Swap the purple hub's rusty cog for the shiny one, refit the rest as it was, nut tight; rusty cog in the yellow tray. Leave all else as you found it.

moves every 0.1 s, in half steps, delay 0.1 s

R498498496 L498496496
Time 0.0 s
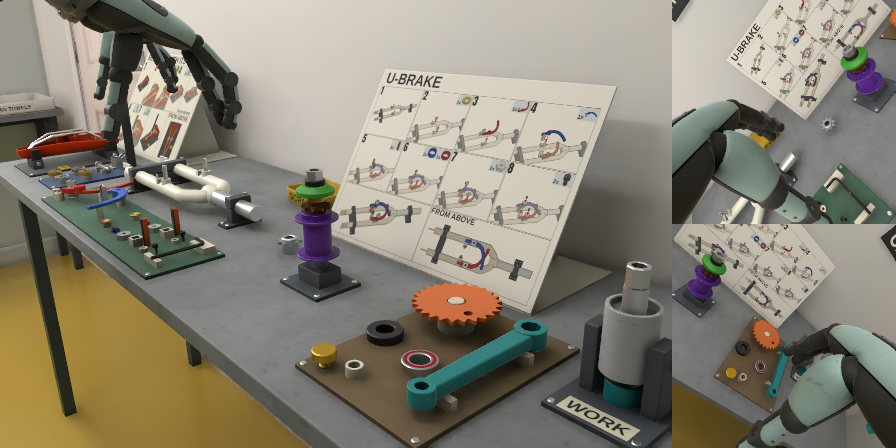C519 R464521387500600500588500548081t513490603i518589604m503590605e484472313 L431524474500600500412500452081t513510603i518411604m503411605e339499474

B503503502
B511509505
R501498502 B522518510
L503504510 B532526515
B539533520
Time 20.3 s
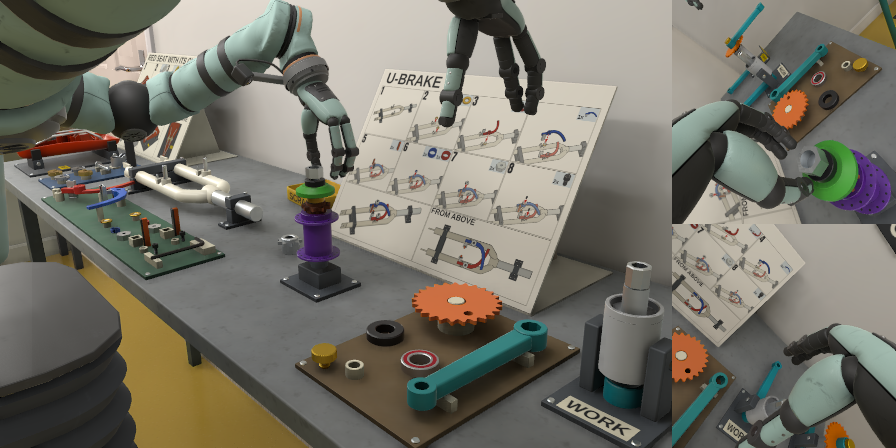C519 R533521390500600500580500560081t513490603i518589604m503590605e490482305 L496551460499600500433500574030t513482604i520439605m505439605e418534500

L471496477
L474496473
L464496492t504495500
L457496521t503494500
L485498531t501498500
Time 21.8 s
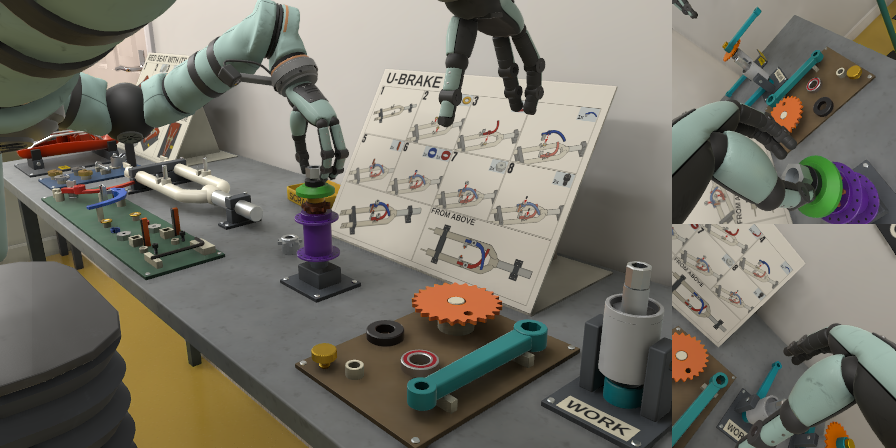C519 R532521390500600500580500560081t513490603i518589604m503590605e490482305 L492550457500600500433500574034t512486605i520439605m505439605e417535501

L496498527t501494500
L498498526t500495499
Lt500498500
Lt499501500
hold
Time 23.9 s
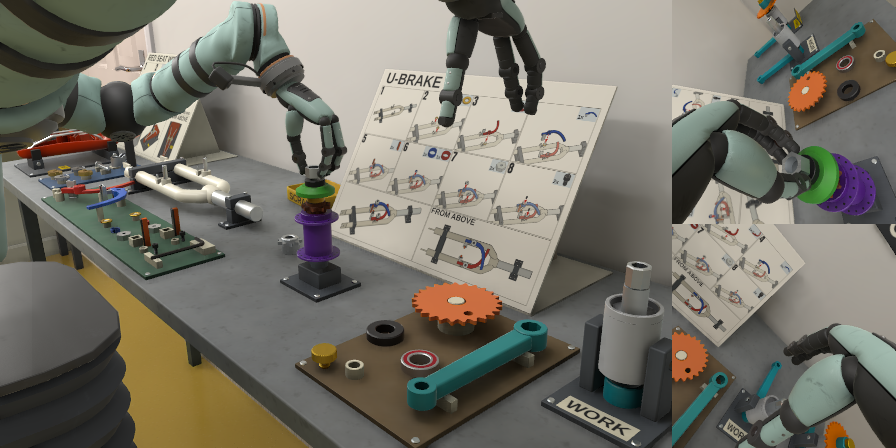C519 R533521390500600500580500560081t513490603i518589604m503590605e490482305 L491550460500600500413500549019t512478605i520447606m505447606e413535504

Lt501489497i499502499m500503498
hold
L497498499500498500500i499504499m500504499
L497498499500488500500t501492498e503508496
L497496499500476500500
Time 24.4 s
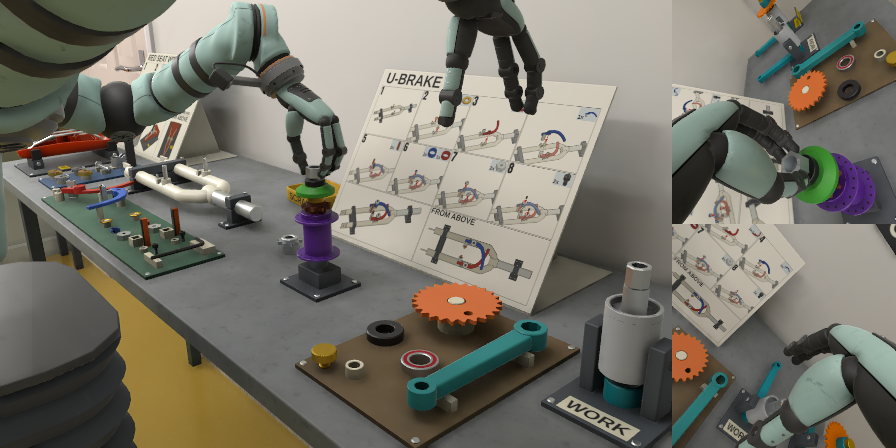C519 R533521390500600500580500560081t513490603i518589604m503590605e490482305 L491551460500600500412500548017t513476604i520446605m505446605e413535504

L497496499500454500500m500504498
L497496499500434500500
L497494499500424500500i500503499e513484495
L497494499502426499500t504491498
L498494496501444497500
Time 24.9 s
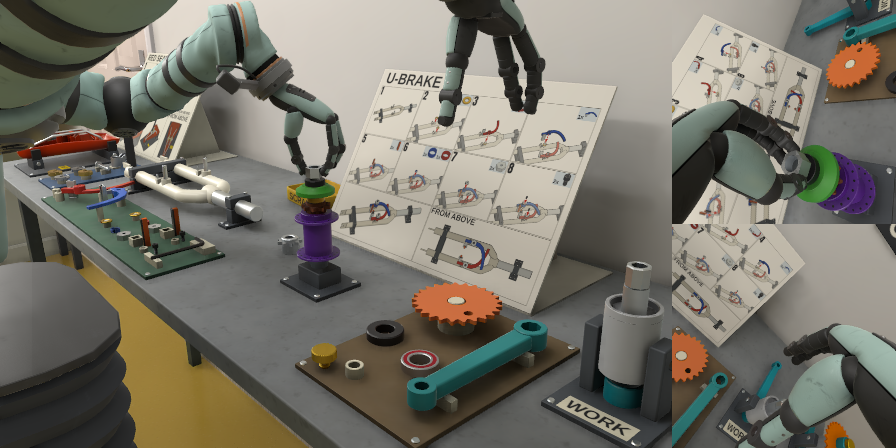C519 R533521390500600500580500560081t513490603i518589604m503590605e490482305 L491550461499600500400499496015t510476604i520447605m505448604e414533504

L498494496499464498500t507492498
L498490496500482500500
L498488496
L498488496
hold
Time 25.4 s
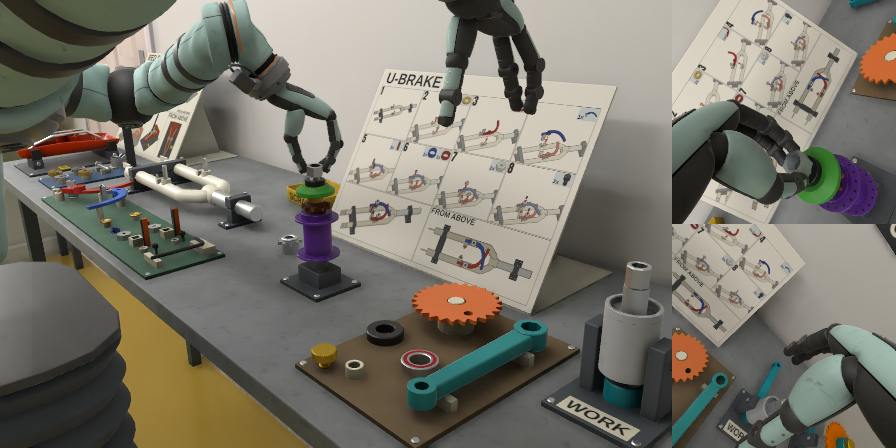C519 R533521390500600500580500560081t513490603i518589604m503590605e490482305 L491549460501600500404501473015t513475604i520446605m505449604e417530503

Lt501495499m500500501
hold
hold
Lm500501499
L496492500
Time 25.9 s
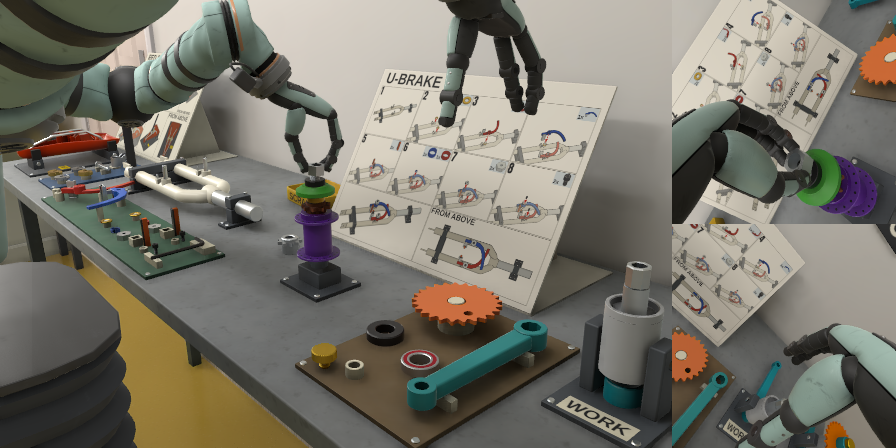C519 R533521390500600500580500560081t513490603i518589604m503590605e490482305 L492549460500600500404500473016t514475604i520446605m505448605e418529503

L496484500
L489480504500498500500
L477480512500496500500
L459484520500492500500
L439494531500486500500
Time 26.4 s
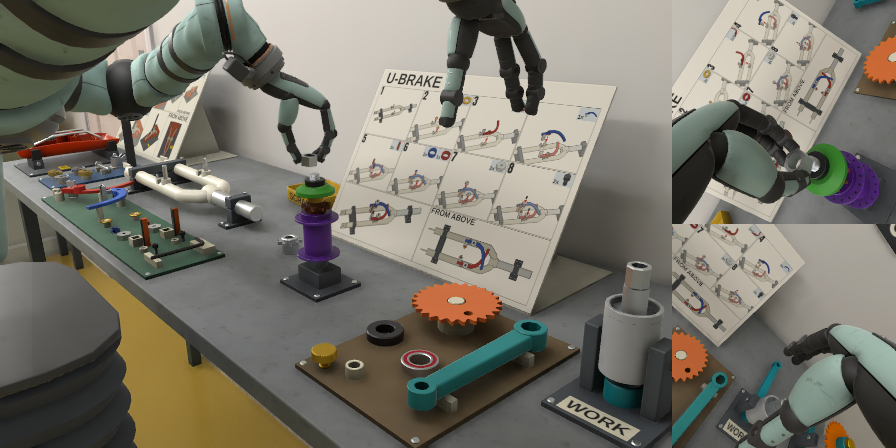C519 R533521390500600500580500560081t513490603i518589604m503590605e490482305 L488546462500600500404500471015t514475604i520446605m505449604e417527505

L425510538500482500500t499494499i499505499
L418528542498480501500t499493499e435518535
L423546539499478503500i499506499e434530529
L436564533501478502500t501493498
L452580524501480502500i499506498
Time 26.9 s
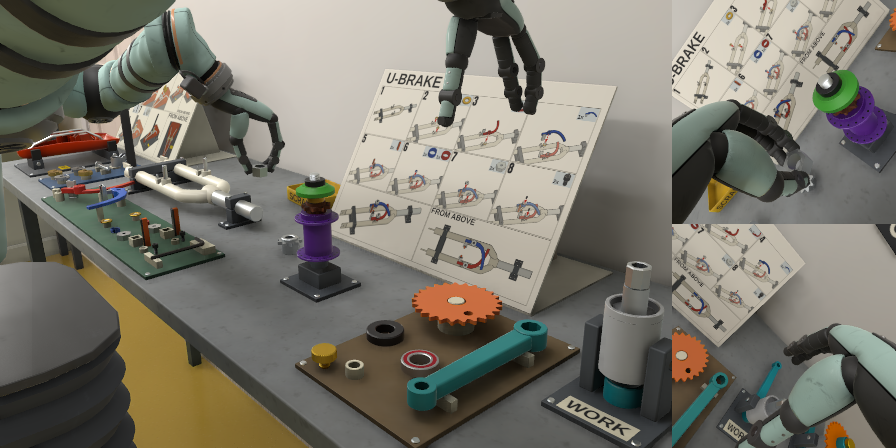C519 R532521390500600500580500560081t513490603i518589604m503590605e490482305 L469553472501600500411500454015t513475605i520446606m505448605e401529514

L467592515500482500500t501494498i499505498
L480594509500484500500t501495499
L489594504501486502500i499504499
L494584501500488500500
L496568500500490500500t501494498i499505499
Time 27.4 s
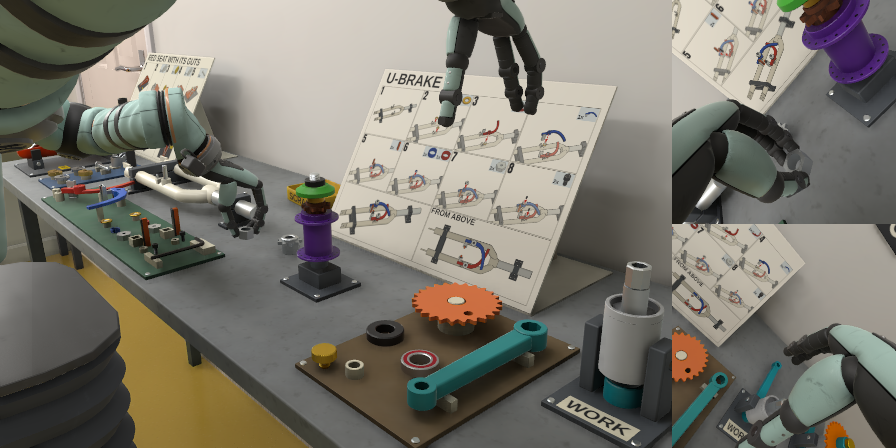C519 R533521390500600500580500560081t513490603i518589604m503590605e490482305 L463579475500600500419500441015t513475604i520446605m505448605e390544513

L496548500500494500500t501493498
L497528499500496500500t501494498
L497516499t500497499i500503499
L498512501t500500501i500500499m500501500
L498508501t500501500i500499500m500499500
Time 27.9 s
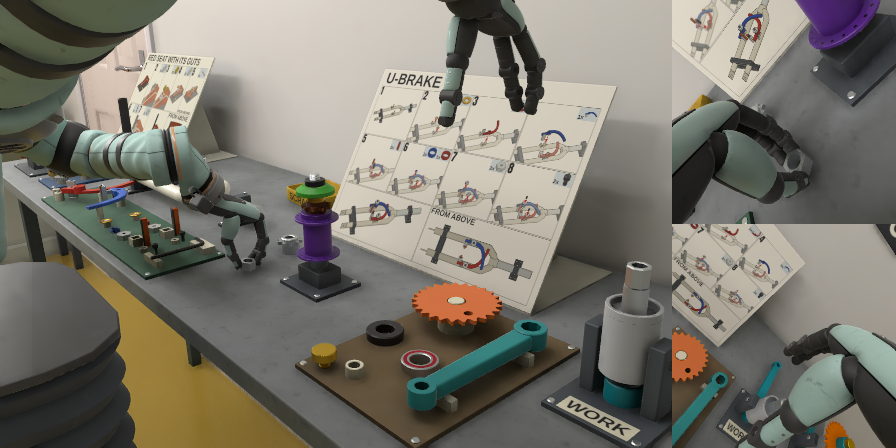C519 R533521390500600500580500560081t513490603i518589604m503590605e490482305 L463590475499600500422500437016t513475604i520446605m505448605e388551509

Lt500501500i500498500m500498500
Lt500502499i500497500m500497500
Lt500503500i500497500m500496500
Lt500505500i500495500m500494500
Lm500494500
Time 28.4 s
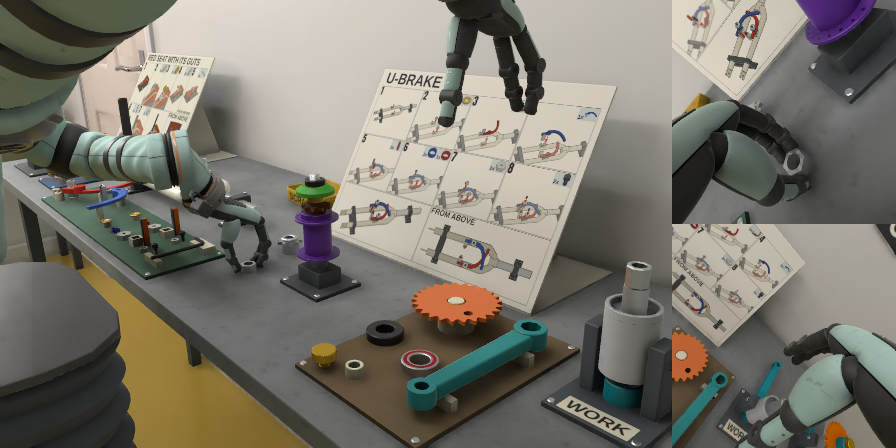C519 R533521390500600500580500560081t513490603i518589604m503590605e490482305 L463591476500600500422500437023t513479604i520442605m505445605e387551509

Li500498500
L497492499m500498501
L497482499
L498466501t500506500i500495500m500494500
L498448501t500511500i500489500m500489500
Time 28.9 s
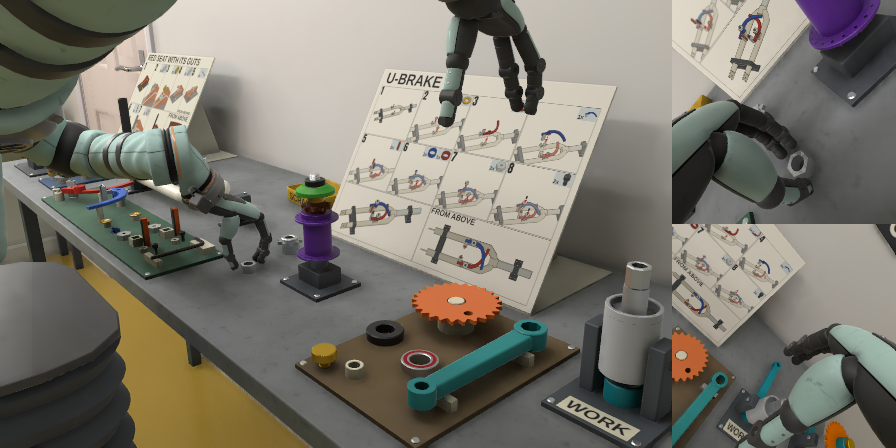C519 R533521390500600500580500560081t513490603i518589604m503590605e490482305 L463588475500600500422500437030t513482604i520439605m506439605e387551509

L497428499t500515500i500485500m500485500
L497410499e526456518
L501400497
L506396494
L519400489
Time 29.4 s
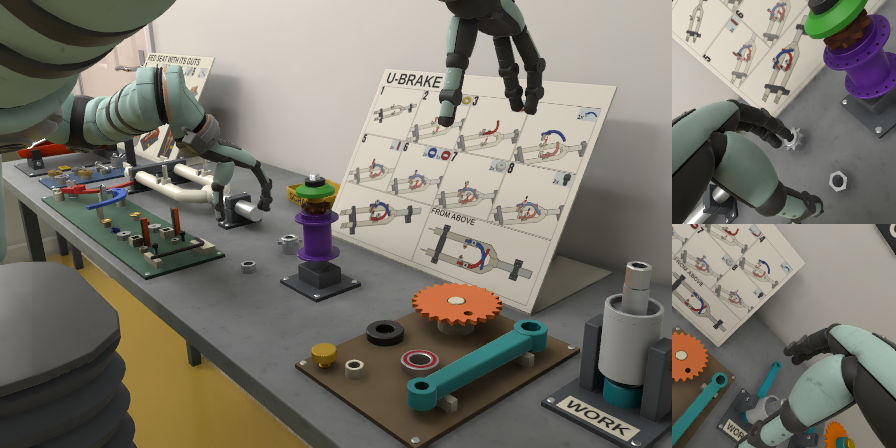C519 R533521390500600500580500560081t513490603i518589604m503590605e490482305 L463566475500600500422500437061t513497604i520424605m506424605e393541513

L535408481500500500500
L552424470
L568442461
L576462459e576480452
L576480459e568502445
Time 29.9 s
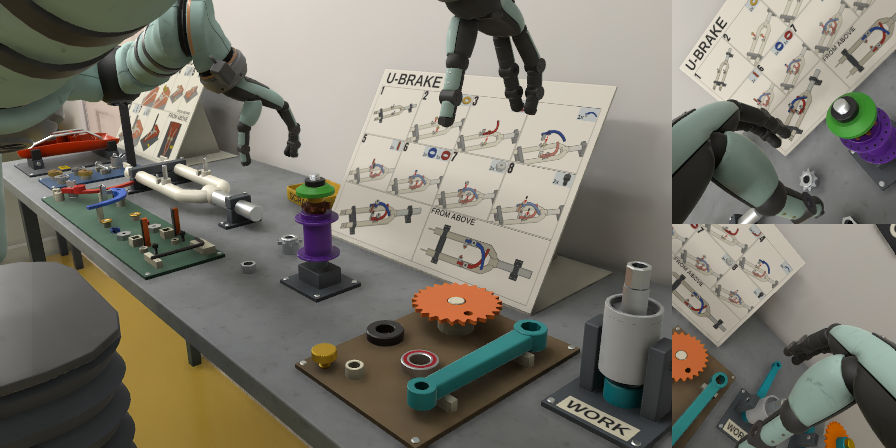C519 R533521390500600500580500560081t513490603i518589604m503590605e490482305 L478546468499600500422500437062t513498604i520424605m506423605e411522510

L564498463
L546512472
L526528486
L509544495
L499544498
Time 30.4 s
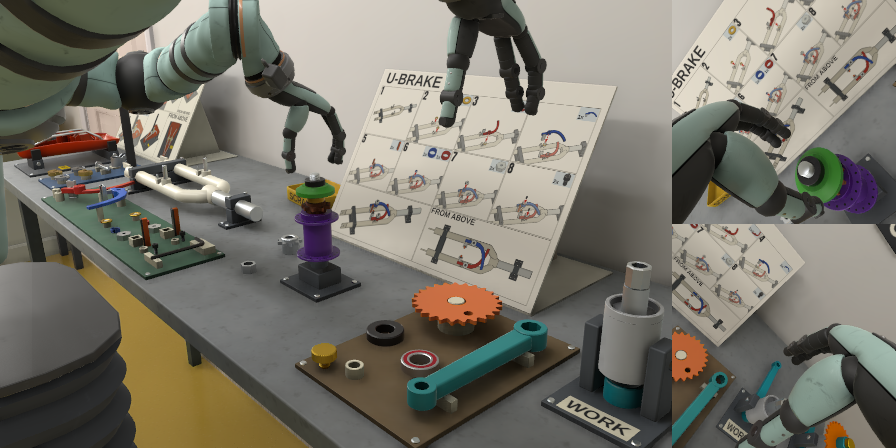C519 R533521390500600500580500560081t513490603i518589604m503590605e490482305 L491549460499600500422499437062t513498604i520424605m506423605e424524499

L497532499
L497522499t500498500i500501500
L497516499t500493500i500503500m500503500
L496510502t500497500m500502500
Lt500497500
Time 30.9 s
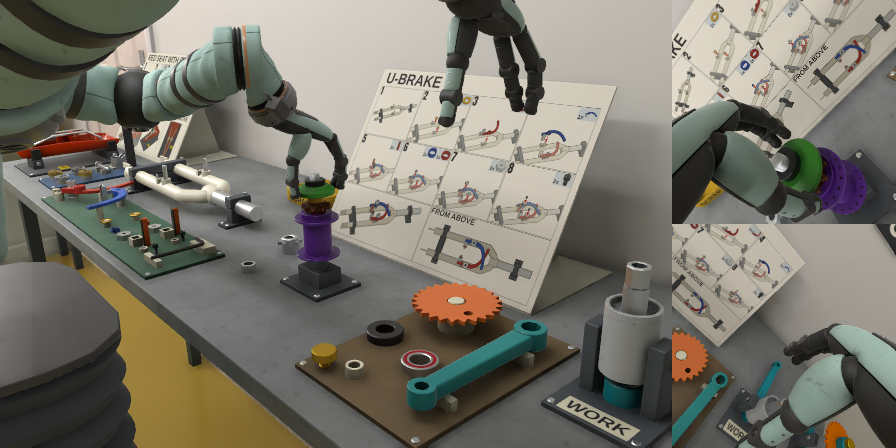C519 R533521390500600500580500560081t513490603i518589604m503590605e490482305 L492557460500600500422500437057t513494604i520425605m506425605e422530498

Lt500501500i500502500m500502500
hold
Lt500495500i500505500m500505500
Li500505500m500505500
Lt500499500i500505500m500505500
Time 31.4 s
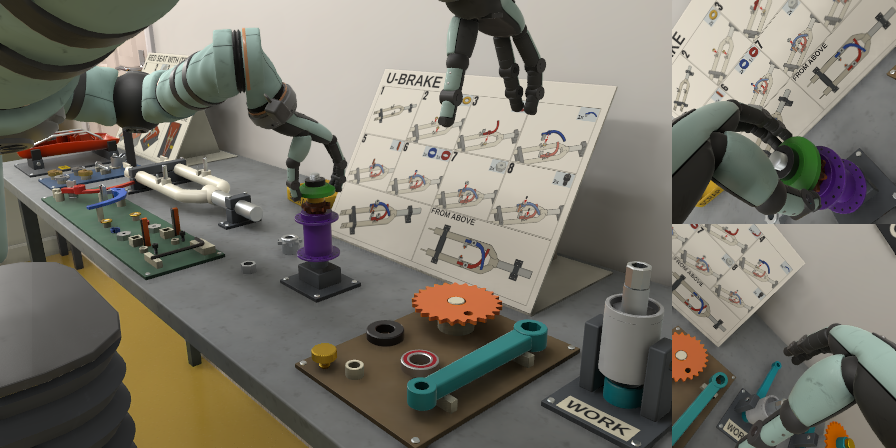C519 R533521390500600500580500560081t513490603i518589604m503590605e490482305 L492558460500600500422500437051t513493604i520430605m506429605e422531498

Li500501500m500502500
Lt500495500i500502500
Lt501489500i499503500m500502499
Lt501486499i499505500m500504499
Lt501488499m500505499
L497494499t500488499i500506499m500506499
L497486499
L498472501e505492497
